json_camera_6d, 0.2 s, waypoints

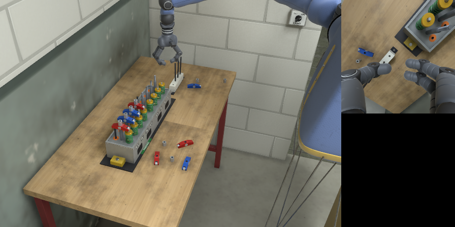R -17 -284 1993, 0 82 57, -94 19 -27, 28, tips 0 -26 159, 15 25 160, -15 24 160. Base. Camera 1162, 0 -80 -60
{"arm": {"position": [-0.017, -0.284, 1.993], "rotation": [0.327, 0.541, -0.775, -0.945, 0.190, -0.267], "gripper": 0.028, "thumb": [0.000, -0.026, 0.159], "index": [0.015, 0.025, 0.160], "middle": [-0.015, 0.024, 0.160]}, "base": [0.000, 0.000, 0.000]}

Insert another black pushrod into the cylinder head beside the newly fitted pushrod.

{"arm": {"position": [0.009, -0.302, 2.036], "rotation": [0.201, 0.573, -0.794, -0.980, 0.118, -0.163], "gripper": 0.028, "thumb": [0.000, -0.026, 0.159], "index": [0.015, 0.025, 0.160], "middle": [-0.015, 0.024, 0.161]}, "base": [0.000, 0.000, 0.000]}
